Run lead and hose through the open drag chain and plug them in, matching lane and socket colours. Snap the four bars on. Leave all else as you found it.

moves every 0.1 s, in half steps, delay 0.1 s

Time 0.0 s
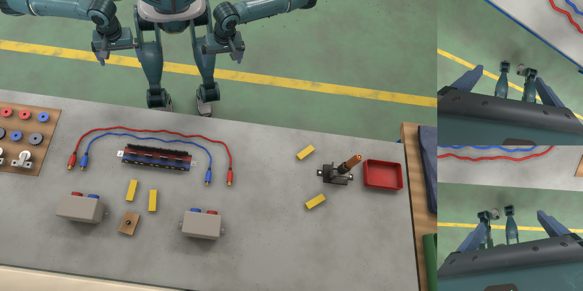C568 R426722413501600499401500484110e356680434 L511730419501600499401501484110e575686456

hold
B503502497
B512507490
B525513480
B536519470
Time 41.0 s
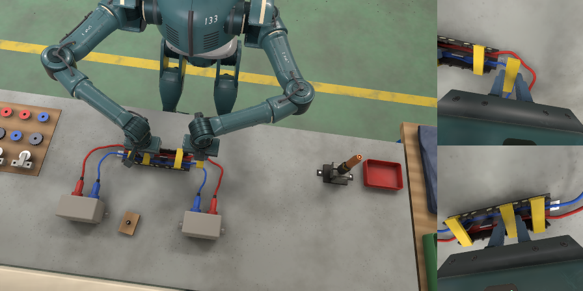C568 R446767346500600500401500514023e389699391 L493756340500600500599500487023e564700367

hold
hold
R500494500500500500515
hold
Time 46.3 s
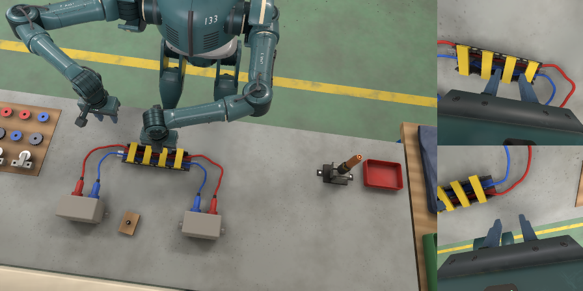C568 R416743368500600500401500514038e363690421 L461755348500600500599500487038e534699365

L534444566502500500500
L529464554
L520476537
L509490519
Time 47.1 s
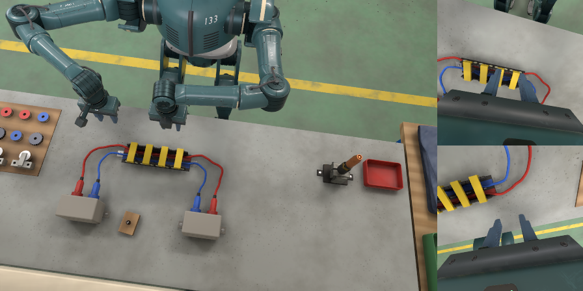C568 R416743368500600500401500514038e363690421 L468743362500600500599500487038e544691365

hold
hold
hold
hold
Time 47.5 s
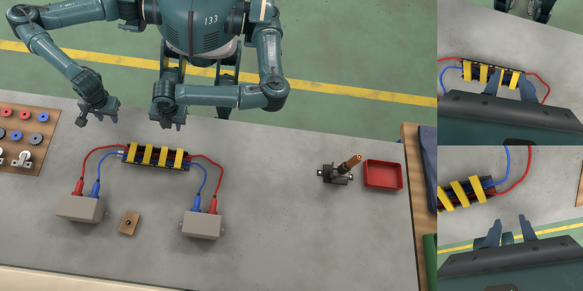C568 R416743368500600500401500514038e363690421 L468743362500600500599500486038e544691365

done
